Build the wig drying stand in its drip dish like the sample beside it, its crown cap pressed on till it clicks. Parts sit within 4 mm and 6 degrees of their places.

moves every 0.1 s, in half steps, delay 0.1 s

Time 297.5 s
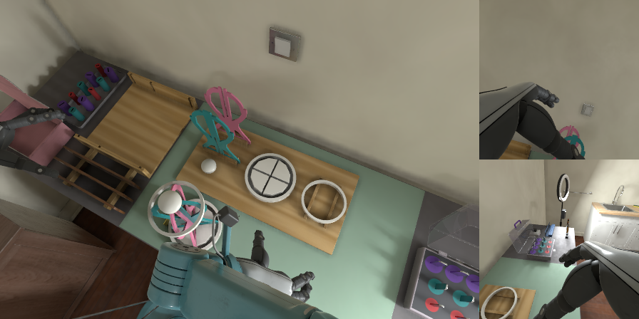C565 R512640260533581548574509434096t515488623i521606624m504606625e527564221 L402617311592537510497533406096t515512623i521394624m504394625e318656244

hold
B503496498
B510487491
B520476483
B529466477
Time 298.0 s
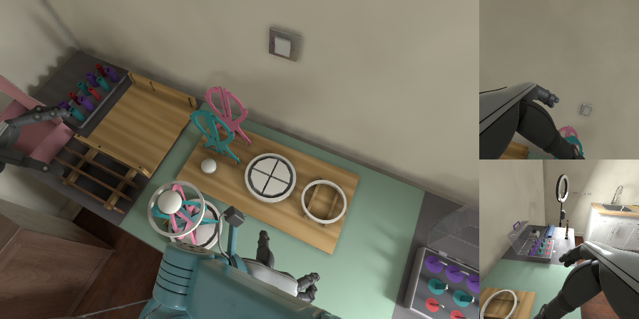C565 R517639259534581548573509433096t515488623i521606624m504606625e529564221 L407617313593536509496533406096t515512623i521394624m504394625e321656246

B534459472
B535456471
B533459472
B528465476
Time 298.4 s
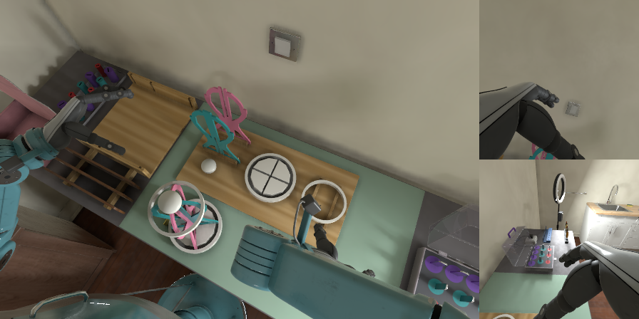C565 R544640261537581545567509427096t515488623i521606624m504606625e551564221 L439617324593537501488533406096t515512623i521394624m504394625e345656263

B521474482
B511486491
hold
hold
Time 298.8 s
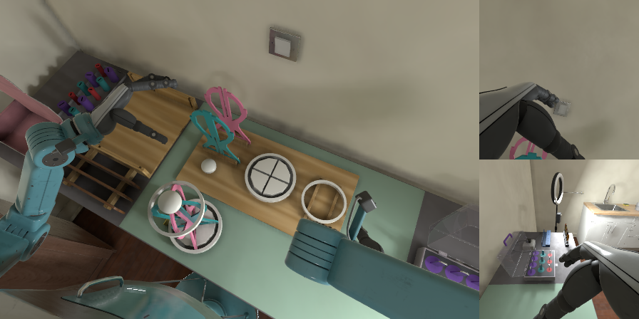C565 R558640261539582543564509424096t515488623i521606624m504606625e566564220 L457617328593537497483533407096t515512623i521394624m504394625e363656273

hold
hold
hold
hold
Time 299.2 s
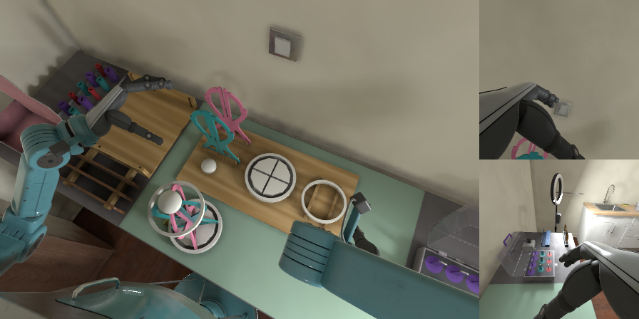C565 R557640261539581543564509424096t515488623i521606624m504606625e565564220 L455617328593537497484533407096t515512623i521394624m504394625e362656273

hold
hold
R501508502e493496505 L501508502e500506500
R503520501e488496509 L503520501e498518501
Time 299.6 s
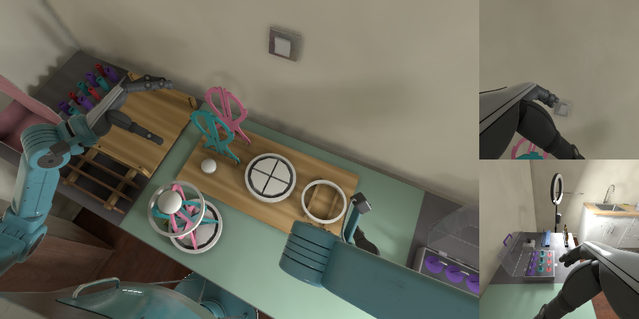C565 R557640260539581543564509424096t515488623i521606624m504606625e565564220 L455617328593537497484533407096t515512623i521394624m504394625e362656273

R500532500e484506510 L500534500e499532503
R497542499e487518511 L498544501e499542503
R500552500e488526515 L500554500e497548499
R501554502e491532516 L501554502e497548497
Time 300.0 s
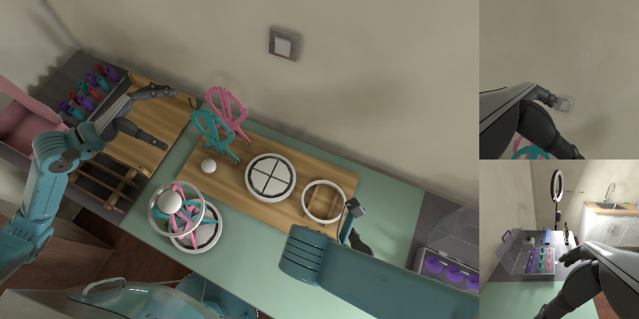C565 R557648261539581543564509424096t515488623i521606624m504606625e562566222 L455625328593537497484533407096t515512623i521394624m504394625e362663273

R501550502e494534513 L500548500e500546500
R500544500e496534508 L500544500e501544502
R500542500e496534508 L500544500e499544504
R500542500e496534508 L500544500e499544504
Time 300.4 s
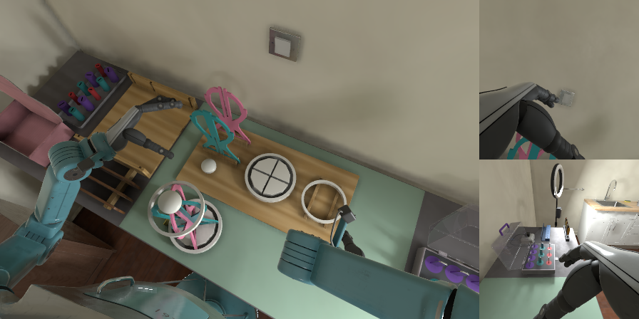C565 R557658261539581543564509424096t515488623i521606624m504606625e561573225 L455635328593537497484533407096t515512623i521394624m504394625e362672273

R500544500e498536507 L501542502e500544506
R500542500e498536507 L500540500e502544506
R501544502498500501500e493530511 L500542500e501546504
R501546504e490528514 L500544500e501546504
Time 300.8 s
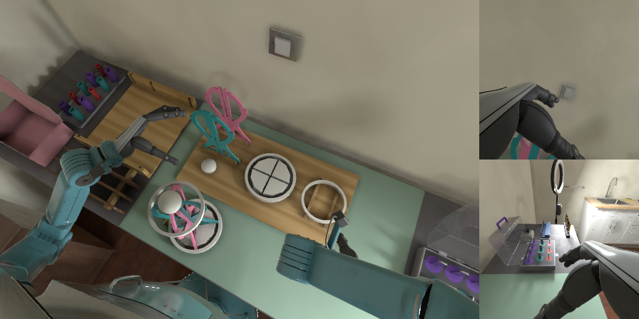C565 R557667261539581543564509424096t515488623i521606624m504606625e560580226 L455644328593537497484533407096t515512623i521394624m504394625e362682273

R502548506498500501500e493534517 L500544500e499546504
R501550504496500501500e501542515 L500542500e499544504
R501546504e504544511 L499538498e500542506
R501536504498500501500e506540504 L499528498e503540514
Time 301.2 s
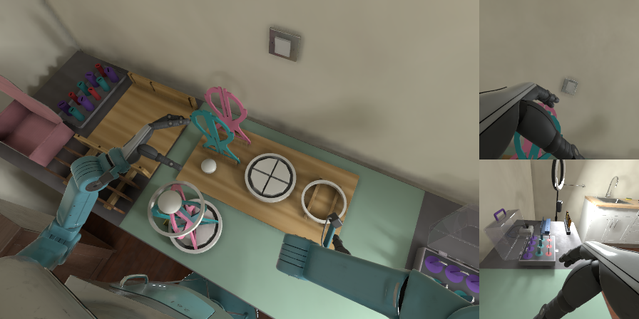C565 R557677262539583541564508424096t515488623i521606624m504606625e559587230 L455653328593537497484533407096t515512623i521394624m504394625e362692274

R501522502498500501500e504526501 L499516498e503528514
L500504500
hold
hold
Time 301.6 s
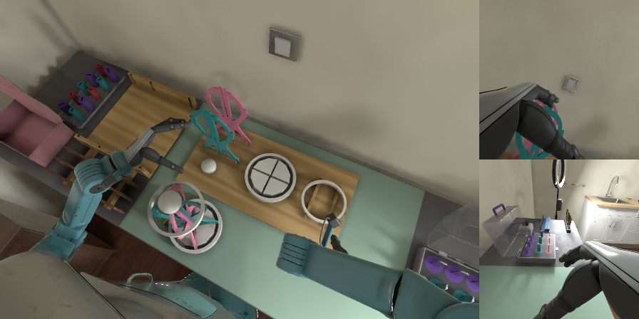C565 R557681262538583540564508424096t515488623i521606624m504606625e560593230 L455656328593537497484533407096t515512623i521394624m504394625e362697276

hold
R501502502 L500502500
Rt500502501i500498501m500498500 Lt500498501i500502501m500502500
Rt500507501i500493501m500492500 L499492498502500506500t500493501i500507501m500508500
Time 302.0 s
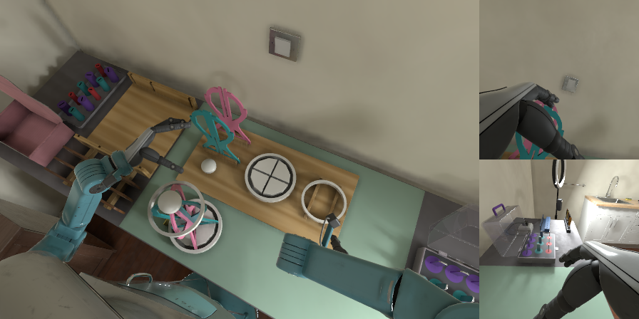C565 R557681262538583540564508424096t515488623i521606624m504606625e560593230 L455656328593537497484533407096t515512623i521394624m504394625e362697276

Rt500511501i500489501m500488500 L501480497502500512500t500489501i500511501m500512500
Rt500512500i500487500m500488500 L501462497504498524500t500488500i500513500m500512500
Rt500512500i500489500m500488500 L501450496506498534500t500488500i500511500m500512500
Rt500512500i500489500m500488500 L499444498507496538500t500488500i500511500m500512500
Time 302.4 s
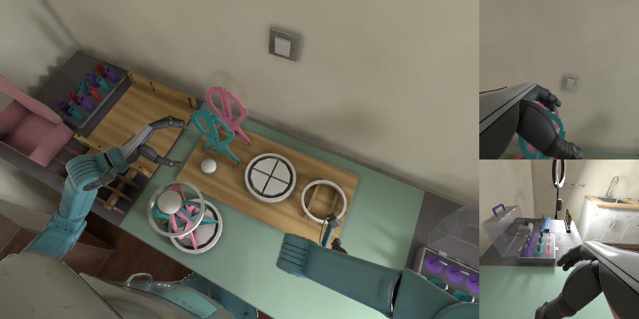C565 R557681262538583540564507424076t515501624i521591625m504593625e560593230 L455651327588548499480533408076t515499624i521409625m504407625e363694283

Rt500514500i500488500m500488500 L498446501510496539500t500486500i500512500m500512500
Rt500513500i500489500m500488500 L499450503510498539500t500487500i500511500m500512500
Rt500511500i500490500m500489500 L498456507508498540500t500489500i500510500m500511500
Rt500506499i500495499m500497499 L499460509508496540500t500494499i500505499m500503499
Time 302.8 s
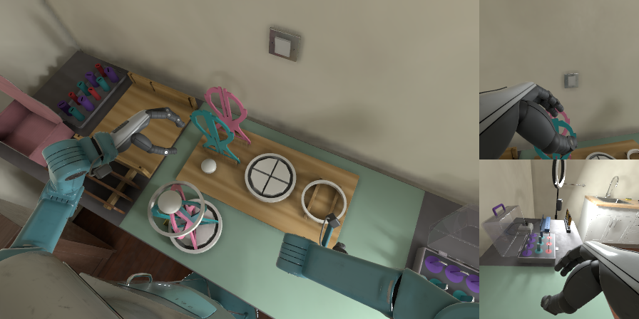C565 R557681262539583540564507424046t515517624i521577626m504578625e560593230 L454641328571570504473533409046t515483624i521423626m504422625e367676302

Rt500498500i500498500m500499500 L500462511508496540500t500502500i500502500m500501500
Rt500501500i500498500m500498500 L498466513508498540500t500499500i500502500m500502500
Rt501512498i500491499m500495499 L500472517508498540500t501488498i500509499m500505499e512404532
Rt500501500i500499500m500499500 L501478521508498540500t500499500i500501500m500501500e498396524
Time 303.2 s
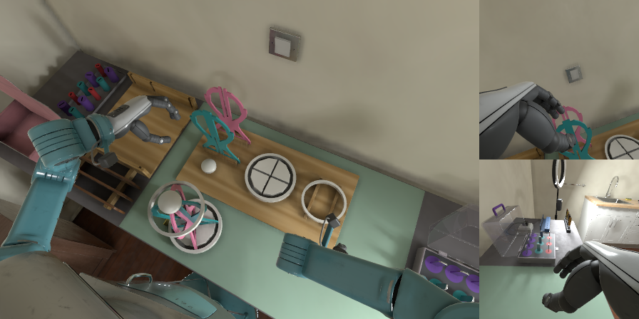C565 R557681262539583540564507424039t515520624i521573625m504574625e560593230 L453634330548587510466529410039t515480624i521427625m504426625e374658314

Rt500504500i500497500m500498500 L498480524510496539500t500496500i500503500m500502500e493398515
Rt499496501i500504501m500501501 L497484527510498539500t499504501i500496501m500499501e501408508
L498490529508498540500e503414503
L498496530508498540500e504420499
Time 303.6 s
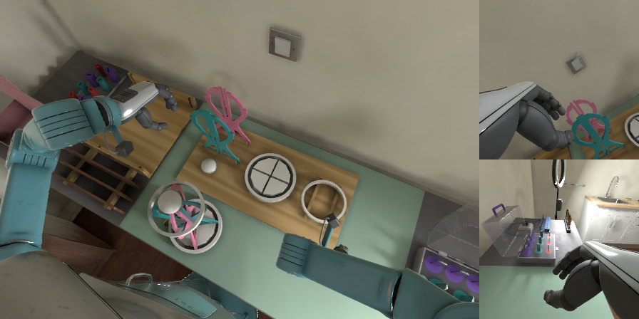C565 R557681262539583540564507424033t515523624i521571625m504572625e560593230 L451631336521596517460524411033t515477624i521429626m504428625e374637317

L498498535509496537500e509424495
Rt500499500 L498502537509496537500t500501500e510430492
L498506541510498539500e519440493
L497510544508498540500e528458494
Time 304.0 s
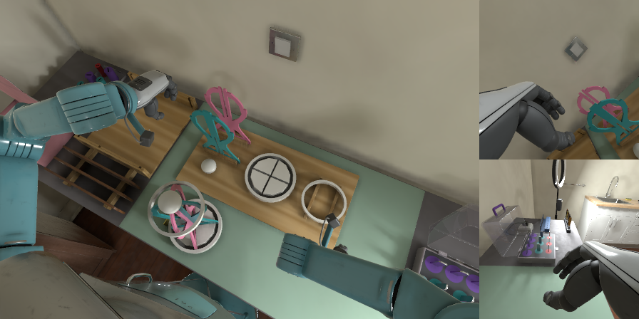C565 R557681262538583540564507424036t515522624i521572626m504573625e560593230 L449631344493597523457517411036t515478624i521428626m504428625e376621317

L497516546508496540500e533472497
L496520548509496537500e538482499
L496524553510498539500
L494530555510498539500
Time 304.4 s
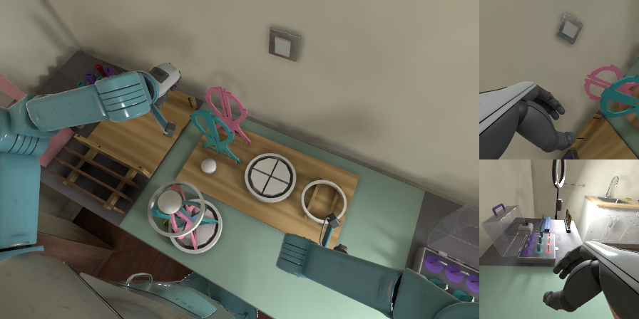C565 R557681262538583540564507424036t515521624i521572626m504573625e560593230 L448634354465590527455510411036t515478624i521428626m504427625e382614316

L495534557510498539500
L494534555509498535500
L495532551507498531500
L497526539506498523500
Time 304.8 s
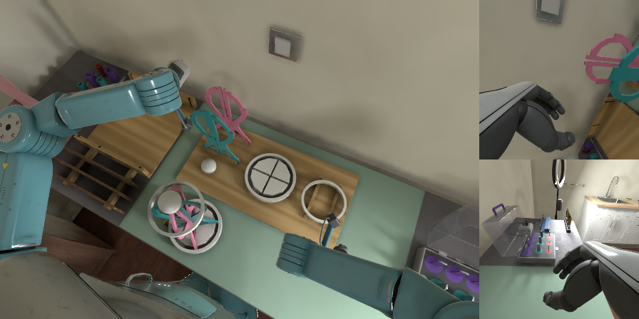C565 R557681262538583540564507424036t515521624i521572626m504573625e560593230 L445641366442575531455503411036t515479624i521428626m504427625e391614316

L499518526504500516500
L498510513503500508500
hold
L500500500500500500500
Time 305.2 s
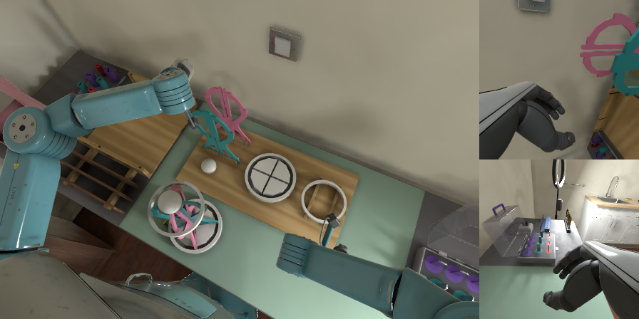C565 R557681262538583540564507424036t515521624i521572626m504573625e560593230 L445644371434568533455500410036t515479624i521428626m504427625e395616316

L500500500
hold
R500500500500502500500
R501502497501504502500
R504504494503510508500
R505508490505520513500
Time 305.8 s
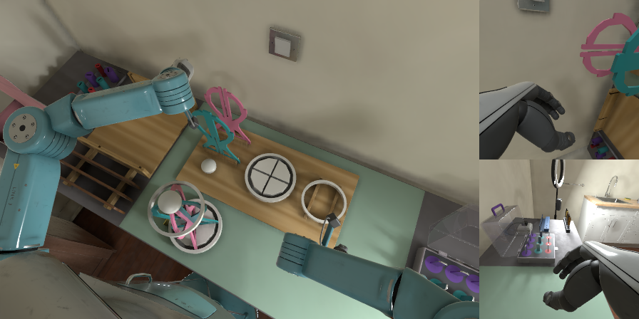C565 R557681262539583540563508423036t515521624i521572626m504573625e560593230 L445644371435568533455500411036t515479624i521428626m504427625e395616316

R505512485507528519500e514504467
R505516483509536524500e515506460
R501518485513544531500e521512448
R495522487518552538500e525520440
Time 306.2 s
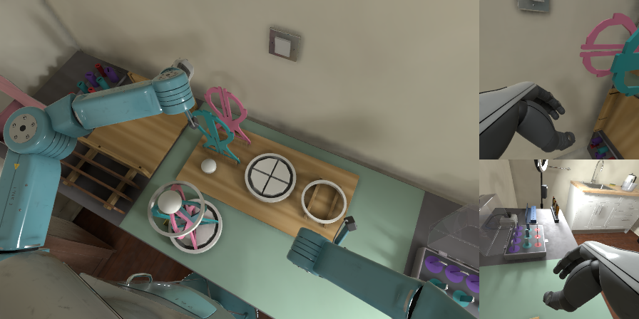C565 R558684259535586537546519413036t515521624i521572626m504573625e563594223 L445644371435568533455500411036t515479624i521428626m504427625e395616316

R490524495521558546500e527526435
R482522509525562552500e529536428
R475518524533568561500e528546424
R472510540536574565500e527558422
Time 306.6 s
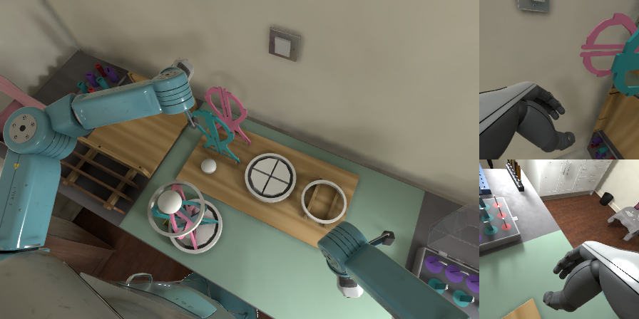C565 R556689258522590539498540408036t515521624i521572626m504573625e569600210 L445644371435568533455500411036t515479624i521428626m504427625e395616316

R473498561540578570500e525572427
R480486580545580577500e520584433
R492472594547582583500e516598439
R508460605547584587500e511608454
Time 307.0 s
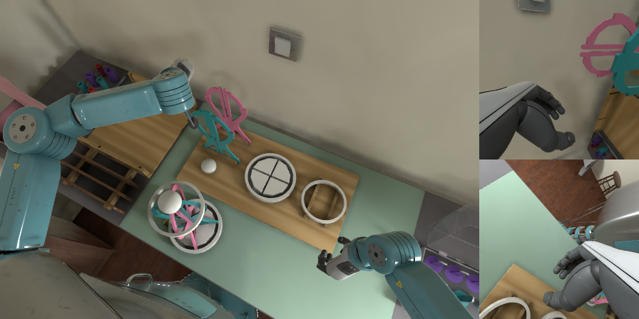C565 R550688271504582557431544442036t515521624i521572626m504573625e574614195 L445644371435568533455500411036t515479624i521428626m504427625e395616316

R528452613545584590500e506618468
R550450614542584593500e499624485
R568456611535582598500e493628505
R577472608528578601500e487624522
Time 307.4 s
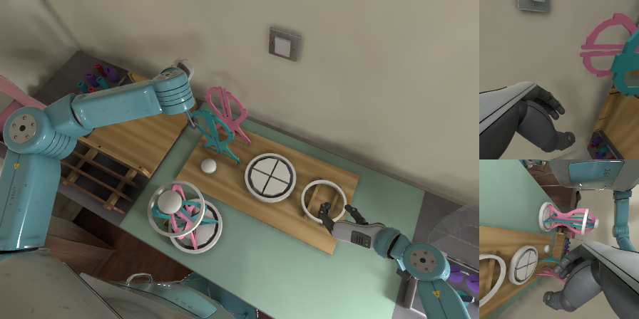C565 R555678294500560580400493505036t515521624i521572626m504573625e575637187 L445644371435568533455500411036t515479624i521428626m504427625e395616316

R579492606522572603500e479620542
R573518601512566604500e472614559
R555542604503556603500e465604574
R526560606494546600500e459592587
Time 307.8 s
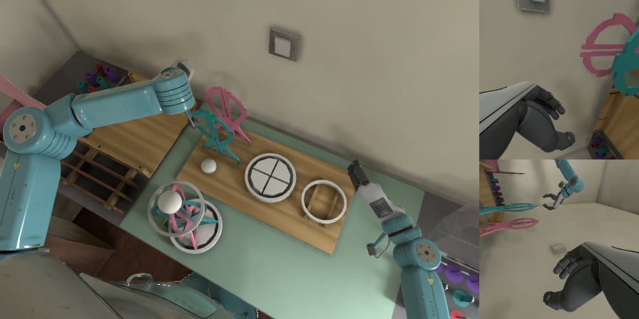C565 R571676316504549587446428543036t515521624i521572626m504573625e572662196 L445644370435568533455500411036t515479624i521428626m504427625e395616316

R493572609486536597500e454578595
R460578612480526592500e448564604
R426576612476516585500
R396568608473506578500
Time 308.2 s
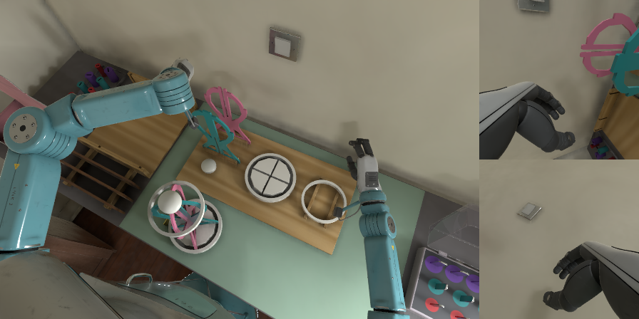C565 R570690339490556582517419557036t515521624i521572626m504573625e563678216 L445644370435568533455500411036t515479624i521428626m504427625e395616316

R374554599470500570500e441518602
R362540588469494562500e437510597
R353528575468488554500e440500588
R354516561470484545500e446492579
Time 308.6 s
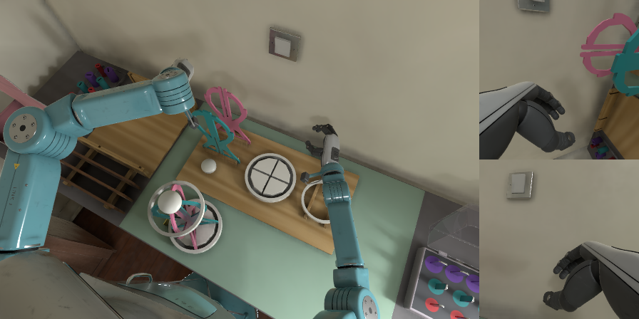C565 R544702360460559570552452571036t515521624i521572626m504573625e551682237 L445644371435568533455500411036t515479624i521428626m504427625e395616316

R359508547471484538500e449486570
R372500534476484532500
R387494524479484525500
R406492517482486519500
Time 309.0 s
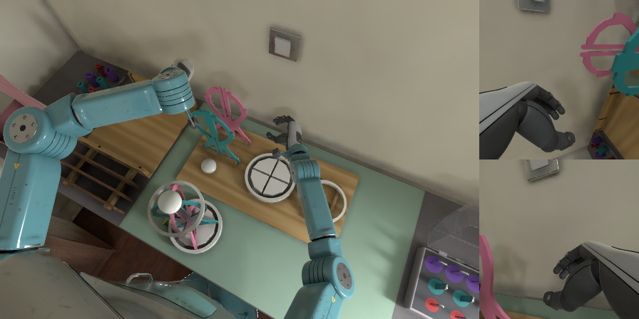C565 R514704369436556552553484583036t515521624i521572626m504573625e540679252 L445644371435568533455500411036t515479624i521428626m504427625e395616316

R428492511486490514500
R449494506491492510500
R469494503494494506500
R485498501
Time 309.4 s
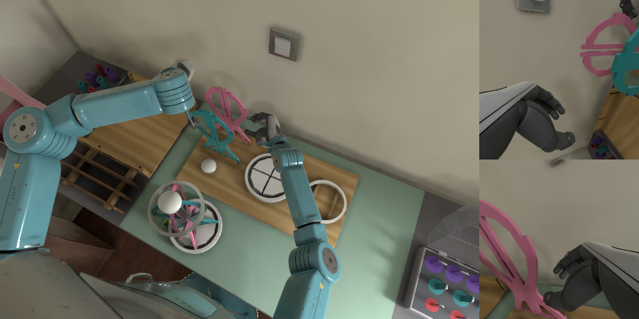C565 R497703372425553540547498588036t515521624i521572626m504573625e533677259 L445644371435568533455500411036t515479624i521428626m504427625e395616316

hold
hold
hold
R494506502t500504500i500494500m500495500
R484512508t500505500
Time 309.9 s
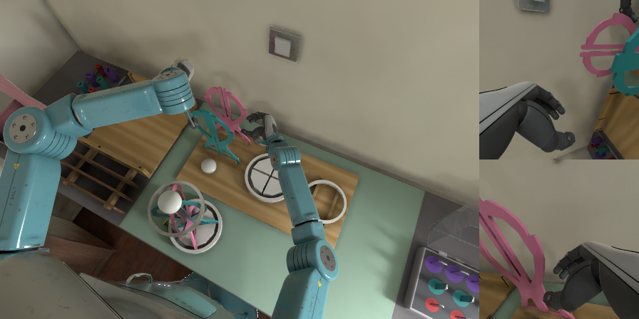C565 R495703372424553538545500589036t515521624i521572626m504573625e532676260 L445644371435568533455500411036t515479624i521428626m504427625e395616316

R472518512i500493500m500495500e478496514
R468522516t500504500i500493500m500495500e471494519
R468524516t500504500i500493500m500495500e466494519
R469522515t500504500i500493499m500494499e466496519
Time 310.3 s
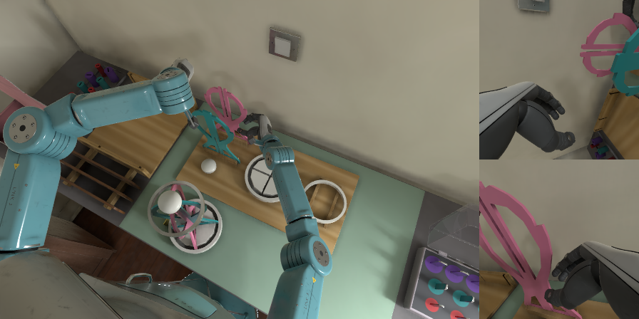C565 R490706374424553539545500589024t515526624i521564626m504567626e528676262 L445644371435568533455500411036t515479624i521428626m504427625e395616316

R477516513t500504500i500493499m500494499
R484510510t500504500i500494500m500495500
R493504505t500504500i500496500m500496500
Rt500504500i500495500m500496500
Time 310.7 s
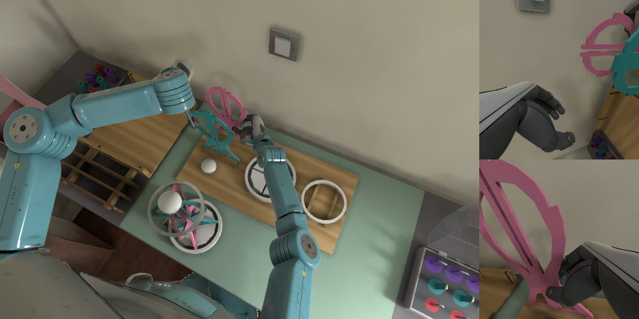C565 R485710376424553538545500589011t515531624i521556625m504559625e522675265 L445644371435568533455500411036t515479624i521428626m504427625e395616316

Rt500504500i500496500m500495500
Rt500505500m500496500
Rt500503500i500499499m500495500
Rt500507498i499493498m500499499
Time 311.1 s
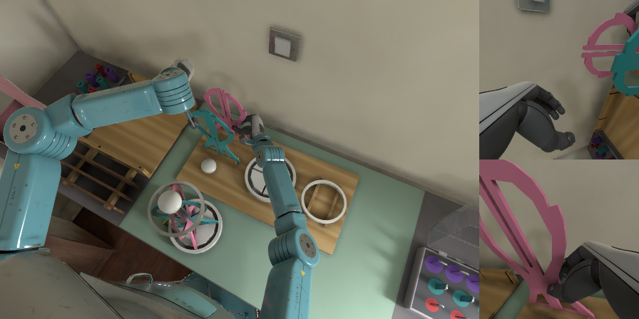C565 R485710377424553539545500589003t515535625i521552626m504554625e522675265 L445644371435568533455500411036t515479624i521428626m504427625e395616316

Rt502521491i498484493m500495496
Rt504533483i497476488m501490494
R500500500t505535481i499474485m501489494
R500496500t505535482i500473486
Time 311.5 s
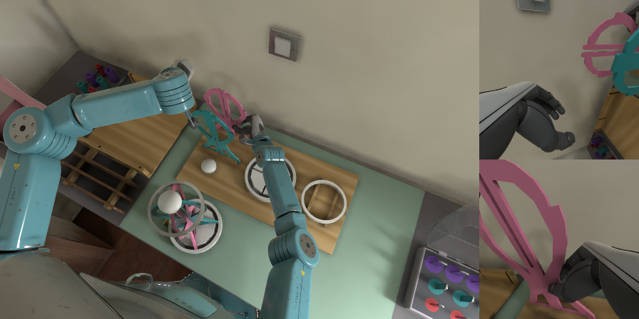C565 R485709377424553539545500589000t515537624i518551626m504553624e522675265 L445644371435568533455500411036t515479624i521428626m504427625e395616316

R500482500
R502466499i497474486
R511458494502500499500t505535481
R522458486
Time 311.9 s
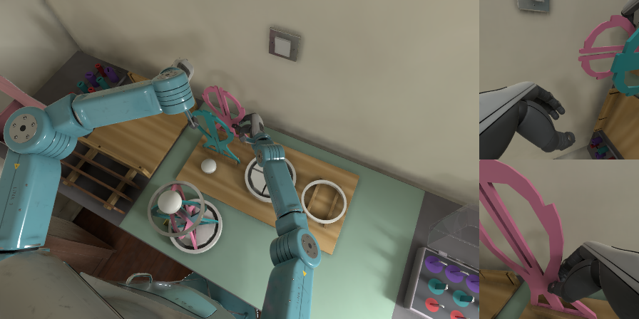C565 R485706377425553539546500589000t515537624i521551626m505552624e523675265 L445644371435568533455500411036t515479624i521428626m504427625e395616316

R546470468 L504500499
R567482455 L512500493
R583492447 L534500481
R586494443 L557500471
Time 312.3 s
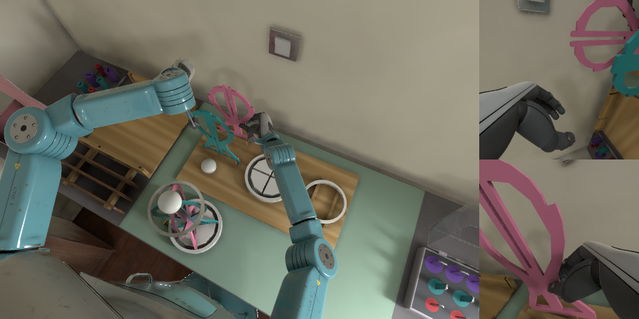C565 R494700371425553539546499589000t516538624i521550626m505552624e534677259 L446644370435568533455500411036t515479624i521428626m504427625e396616316

R583496440e570500441 L577500461e570492483
R576496440e565496438 L588502455e581492477
R562498437e556498437 L587508453
R548500434e548502434 L581518458500502500500
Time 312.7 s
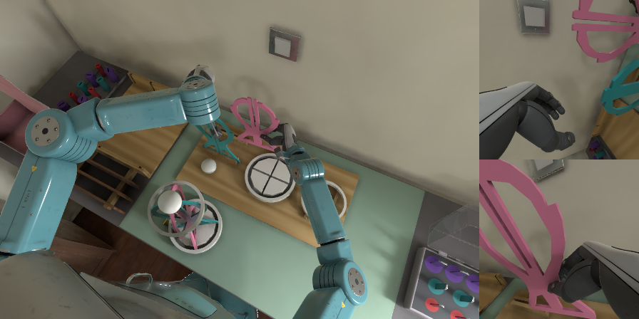C565 R511699359425553539546499589000t516538624i521550626m505552624e548677246 L460644363434568533455500410036t515479624i521428626m504427625e410615313

R532502429e543502431 L568534465
R520502427 L556544471
R512502428 L537540480
R508502433501500502500 L523526487
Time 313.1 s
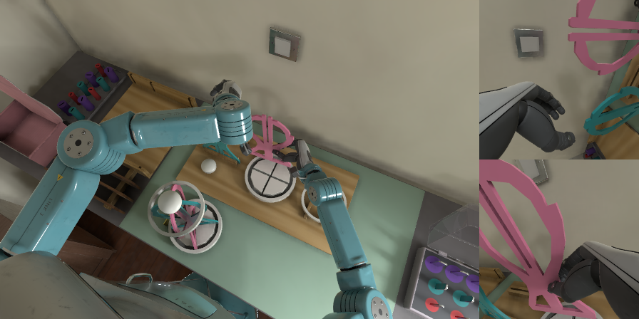C565 R519699344425553539546499589000t516538624i521550626m505552624e557678232 L475650355435568533455500411036t515479624i521428626m504427625e424619308

R505502449 L511514494
R503502467
R501500485
hold
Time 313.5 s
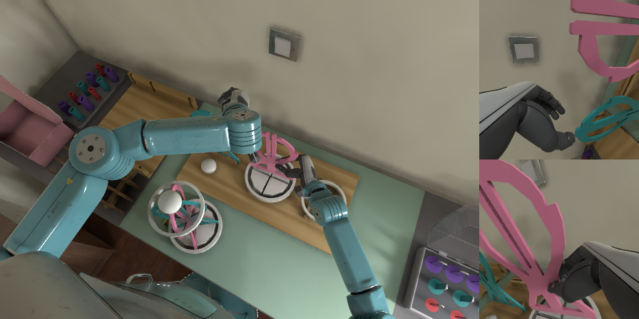C565 R521700333425553540546499589000t516538624i521550626m505552624e562677221 L478654353435568533455500411036t515479624i521428626m504427625e427621306

hold
R500500500t506535481
hold
hold
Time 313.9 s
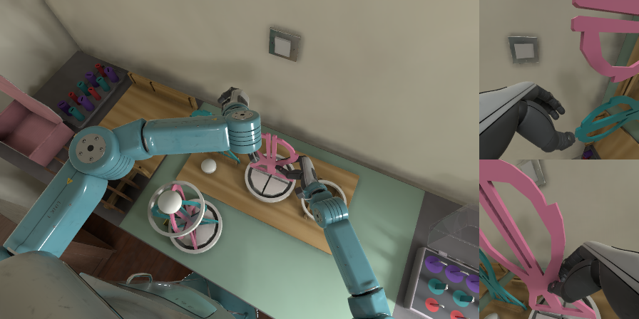C565 R520700332424552539546499589000t516538624i521550626m505552624e562677221 L478654353435568533455500411036t515479624i521428626m504427625e427621307

hold
Rt505535481
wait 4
R500502500498502501500
R500504500497504503500
R500508500496506506500
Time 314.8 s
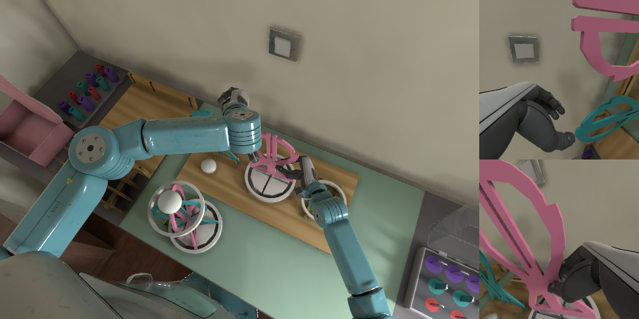C565 R521700333425552540547500588000t516538624i521550626m505552624e562677221 L478654353435568533455500411036t515479624i521428626m504427625e426621307

R503512501494508506500
R503510501496506506500
R500506500497504503500
R500504500
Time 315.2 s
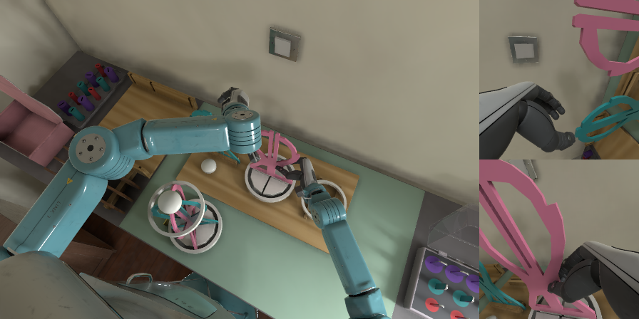C565 R521702333424551541550505586000t516538624i521550626m505552624e560679221 L478654353435568533455500411036t515479624i521428626m504427625e426621307

hold
hold
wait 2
R500500500500502500500
hold
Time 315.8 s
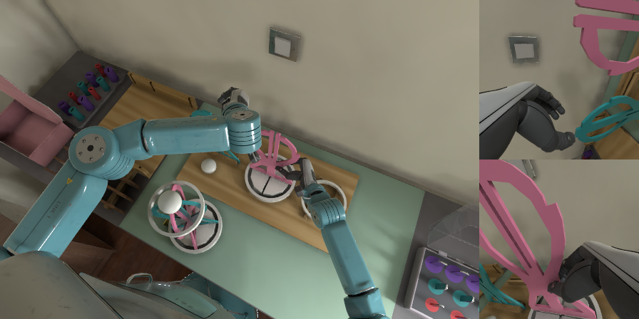C565 R521703333425551541551506586000t516538624i521550626m505552624e560680221 L478654353435568533455500411036t515479624i521428626m504427625e426621307

R499506498
R499510498
R499516498
R500518500
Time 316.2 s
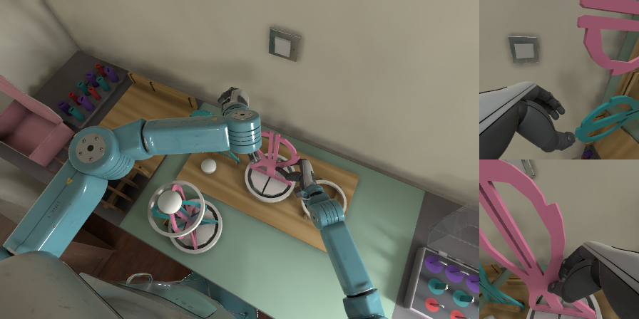C565 R521704333425551542552506585000t516538624i521550626m505552624e560680220 L478654353435568533455500411036t515479624i521428626m504427625e426621307

R500518500
R498514501
R500508500
hold
